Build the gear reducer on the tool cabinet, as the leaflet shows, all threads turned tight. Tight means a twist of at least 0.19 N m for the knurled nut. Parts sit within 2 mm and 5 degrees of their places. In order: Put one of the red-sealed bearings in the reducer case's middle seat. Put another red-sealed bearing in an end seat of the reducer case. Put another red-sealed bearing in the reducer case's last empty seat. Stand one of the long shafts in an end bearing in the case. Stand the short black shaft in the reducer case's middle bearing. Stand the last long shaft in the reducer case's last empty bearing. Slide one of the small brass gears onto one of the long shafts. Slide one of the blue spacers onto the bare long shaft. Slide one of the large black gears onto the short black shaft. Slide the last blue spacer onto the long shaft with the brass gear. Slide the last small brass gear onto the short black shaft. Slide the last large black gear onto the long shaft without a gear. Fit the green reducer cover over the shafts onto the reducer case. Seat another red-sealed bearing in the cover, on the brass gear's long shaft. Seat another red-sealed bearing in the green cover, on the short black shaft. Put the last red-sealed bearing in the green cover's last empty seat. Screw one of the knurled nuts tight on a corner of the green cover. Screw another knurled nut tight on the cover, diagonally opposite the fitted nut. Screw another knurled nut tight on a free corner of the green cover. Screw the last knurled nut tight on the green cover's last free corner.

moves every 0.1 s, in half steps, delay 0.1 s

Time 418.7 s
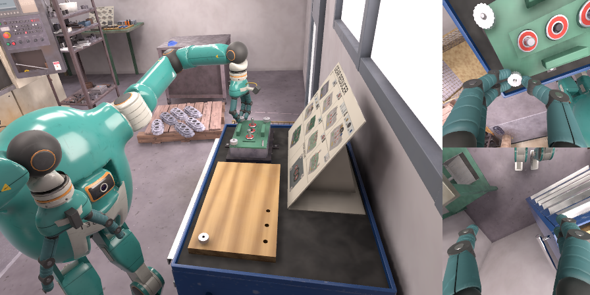C531 R423616349500600500559500581126t500425646i512574647m488574647e369577300 L508625504500600500431500427015t500516645i512484646m488484646e447580545

L501498503500610500500e501510503
L501498503500610500500
L501498503500606500500t500487495i500510497m500510497
L501498503500590500500t500496498i500503499m500503499e502508501
L502498501500564500500t500501500i500499500m500499500
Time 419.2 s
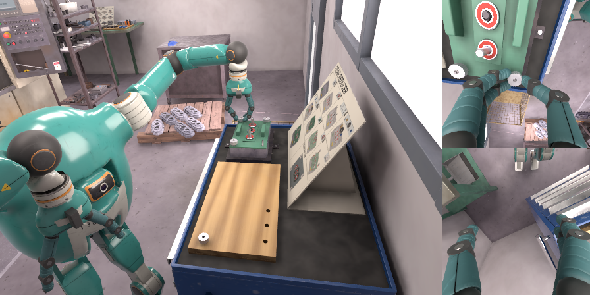C531 R423616349500600500559500581126t500425646i512574647m488574647e369577300 L508625505500600501402500518015t500516645i512483647m488484647e447581545

L502500501500512500500t500502500i500498500m500498500
L500500500500462500500t500503500i500497500m500497500
L499500497500422500500t500503500i500496500m500496500e501496498
L499500497500400500500t500503500
L501500498500392500500i500499500e498494499
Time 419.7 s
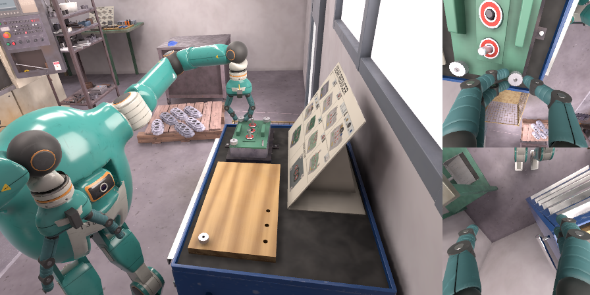C531 R423616349500600500559500581126t500425646i512574647m488574647e369577300 L508625504500600500400500496023t500520646i512480647m488481647e447582545

L501500498500390500500
L501500498500390500500t500501500m500499500e501494498
L501500498500390500500
L501500498498390499500
L502500501500390500500e498494499
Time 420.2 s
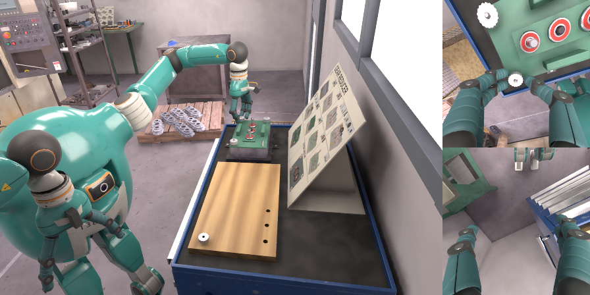C531 R423616349500600500559500581126t500425646i512574647m488574647e369577300 L509625504500600501451500413026t500522646i512479647m488479647e447579545

L502498501500390500500i500499500
L503500499500390500500e501496498
L500500500500390500500
L502500501500390500500
L502500501500390500500e498492499
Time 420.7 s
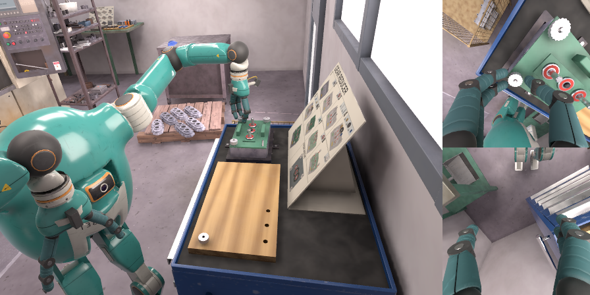C531 R423616349500600500559500581126t500425646i512574647m488574647e370577300 L509624504500600500550500413027t500522646i512478647m488479647e446577544

L502500501500390500500
L502500501500390500500e497494501
L501500503500390500500
L499500502500390500500e496494500
L499500502500390500500
